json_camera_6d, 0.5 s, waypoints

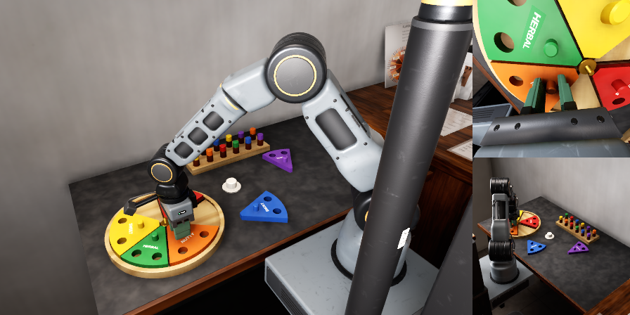R -138 174 820, 5 85 52, -47 -44 76, 25. Base. Camera 621, -3 -85 -53
{"arm": {"position": [-0.138, 0.174, 0.820], "rotation": [-0.880, 0.283, -0.383, -0.473, -0.441, 0.763], "gripper": 0.025}, "base": [0.000, 0.000, 0.000]}

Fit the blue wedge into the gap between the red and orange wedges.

{"arm": {"position": [-0.101, 0.133, 0.817], "rotation": [-0.891, 0.270, -0.365, -0.452, -0.449, 0.771], "gripper": 0.033}, "base": [0.000, 0.000, 0.000]}
